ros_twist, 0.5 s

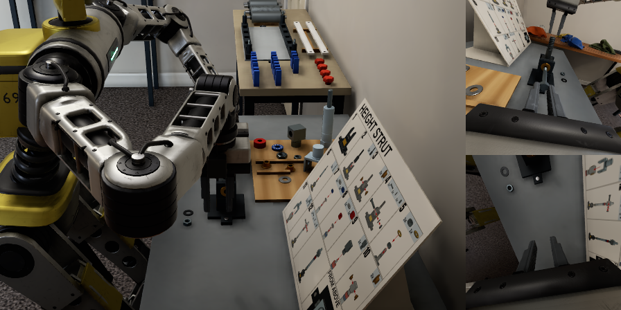R 305 -195 132, 0 1 -100, 100 -1 0, 28. L 325 105 54, -1 -97 -23, -100 1 0, 16. Base. Camera 308 -1038 669, 3 89 -46, 100 -3 0

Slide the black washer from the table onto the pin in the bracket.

right_twist: {linear: {x: 0.000, y: 0.000, z: 0.000}, angular: {x: 0.00, y: 0.00, z: 0.00}}
right_gripper: {position: 0.028}
left_twist: {linear: {x: 0.000, y: -0.024, z: 0.000}, angular: {x: 0.00, y: 0.00, z: 0.00}}
left_gripper: {position: 0.000}
cmd_vel: {linear: {x: 0.000, y: 0.000}, angular: {z: 0.000}}
